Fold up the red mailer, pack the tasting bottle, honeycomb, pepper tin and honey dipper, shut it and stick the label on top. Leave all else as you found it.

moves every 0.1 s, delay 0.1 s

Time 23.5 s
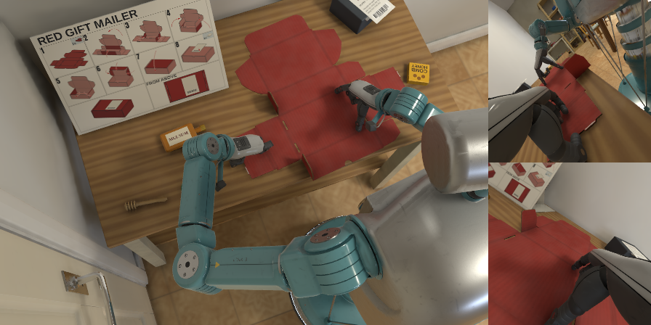C573 R570834389478597490457500590073t515486622i515605623m506544575e655807341 L505837356509599505410510457027t517483608i517425608m506457574e478778278

L507485503502501495500t500496498
Rt500523505 L511482505501500495500t500495498
Rt500524505 L515481507t501494497
L519481509
L524485511500501499500t501493497
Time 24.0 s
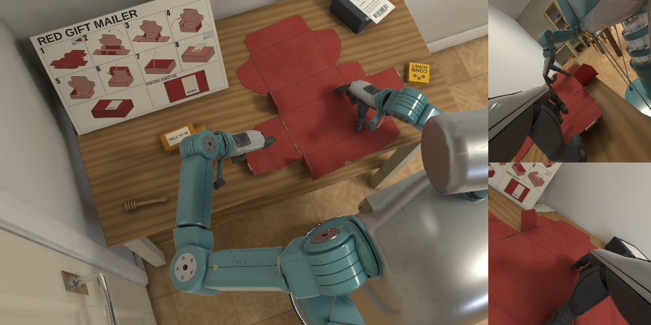C573 R570834389478597490457500590073t515486622i515605623m506544575e655807341 L507828357515599507411516457028t517484607i517425608m506457574e477777277

L528491512500501500500t500493497
Ri501484504 L529498512499501502500
L528504512498500503500
L524509511498500501500t501501501
L522512510500500498500t501503502
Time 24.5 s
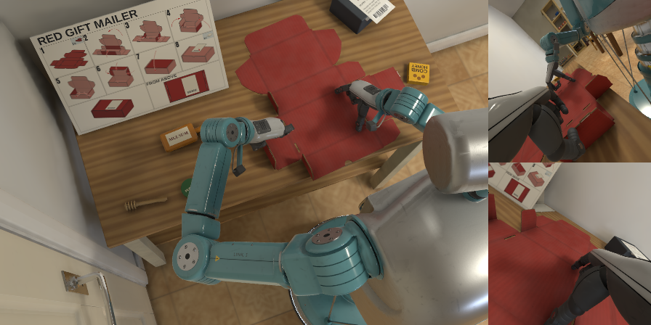C573 R571834389477597490457500590073t515487623i516606624m506544575e655807341 L519822363511599507410513458019t517475603i517425608m506457574e478778283

L520514509502500493500t501505503
L518514510505500489500t499505503
L514514508506500487500
L510513506507500486500t498503502
L500511501506500487500
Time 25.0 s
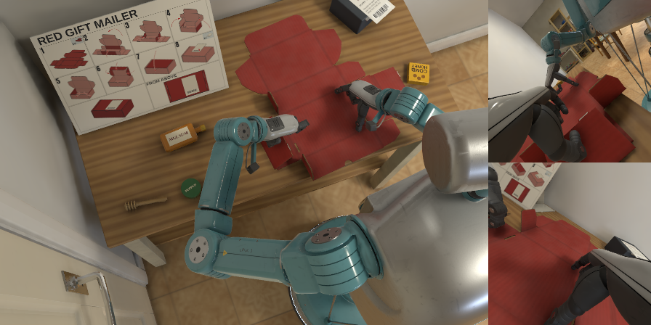C573 R570834389478597490457500590073t515487623i516606624m506544575e655807341 L529828367523597511413526459024t517480606i517425608m506457574e484784286

Ri500484504 L490509497505500490500
L482508493503500492500
L479509491502500495500
L479510491500500501500t501501500e494494493
L481510492497500506500
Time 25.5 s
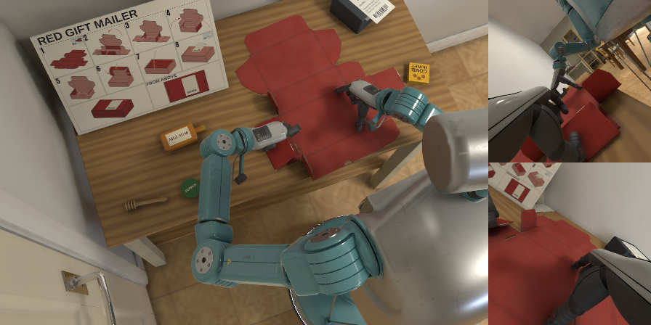C573 R570834389477597490457500590073t515487623i516606624m506544575e655807341 L525832365539590519419544462025t516481607i517425608m506457574e487788281

L486509495494500511500t502502500
L488510496493500514500t501500500i500506499
Rt499523504 L490510498493499514500t500499500i500511498
Ri499484503 L493510499494499511500i501515497
Rt497523504i498484503 L496508500496499508500i500510500
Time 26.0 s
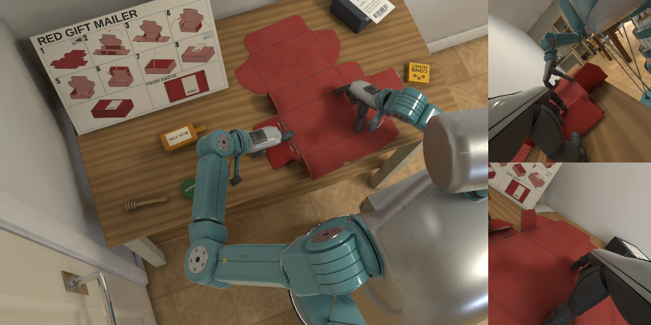C573 R570834389477597489457500590073t517487623i517606624m506544575e655807341 L520835363524596512413527459031t517481606i516414610m506457574e483783281

Rt496523504 L498508501t499497499i500512499m500500499
L501507502498500503500m500500498
Rt496523504i498483504 L503506504498500503500i501511499m500500497
Rt496523504 L502502504496499506500i501510499
Ri498483504 L501497502494499510500
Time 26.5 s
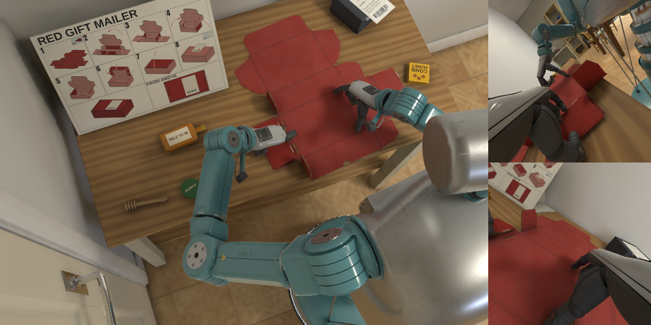C573 R570834389477597489457500590073t517487623i516606623m506544575e655807341 L521836363516598509411518459028t516480605i515417610m506456572e482783283

L502490503494500512500m500500499
Rt495524504 L504483504495500510500i500506499
L508480505498499504500t501498500m500500499
L511479507501499497500t501499501i500501500m500500499
L514480508502500494500t501498500i501503497
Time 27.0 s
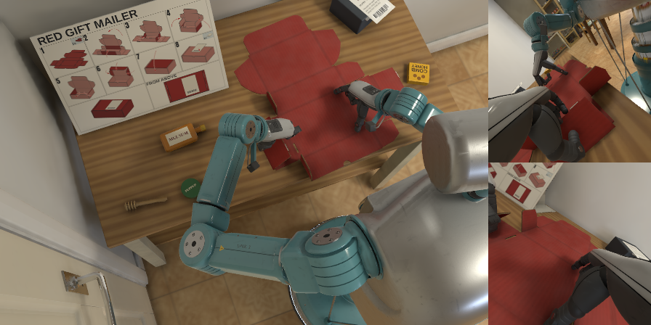C573 R570834388477597489457500590073t516487623i516606623m506544575e655807341 L523830364501600501410502457023t516478606i516425609m506456570e481780288

L517482510503500493500t500504501i500501499m500500504
Rt495523504 L520487510t500504500i500500499
Rt494522504 L521491511501500498500
Rt494521504i498483504 L521495511
Rt494520504 L516498509t499500500
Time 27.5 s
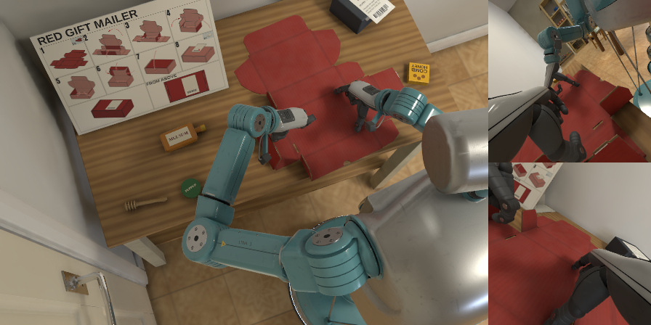C573 R570834388477597489457500590073t516487623i515606623m506544575e655807341 L532821369509599505410510457025t517481606i516426608m506457574e483781292

Rt494520504 L498499501500500499500t500499500
Ri498484503 L480497491
Rt494520504 L468492486500500498500
L466485485
L468478486501500499500
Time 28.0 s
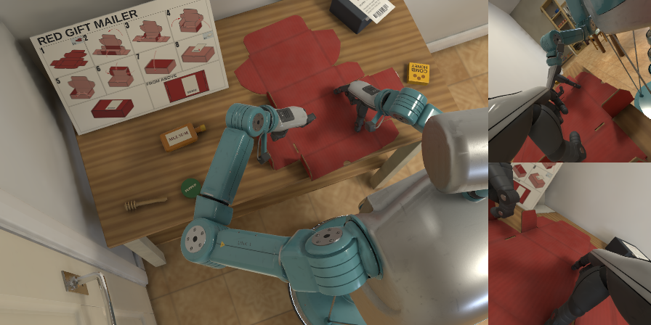C573 R570834389477597490457499590073t515486622i515605624m506544575e655807341 L529819367511599505410512457025t517480606i516425608m506456574e481780290

R504512498 L471472487501500499500
R504496498t494520504 L474472489
R503480499i499484504 L478475491
R501480500t496512502 L487485495
R500489500t503492499i501509499 L495494498
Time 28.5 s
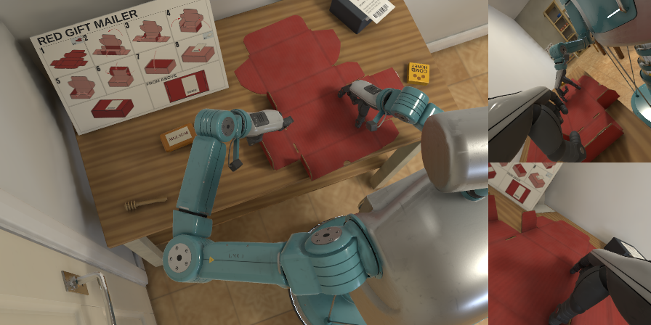C573 R571831388478597489457500590051t510502626i513592626m506544575e655807341 L515806361512599507411514458025t517480606i516425608m506456574e473771281

R500498500500500500500t505485497i501514497 L499500500500500499500
Rt505485497i501513497
Rt503490498
Ri501503499
hold
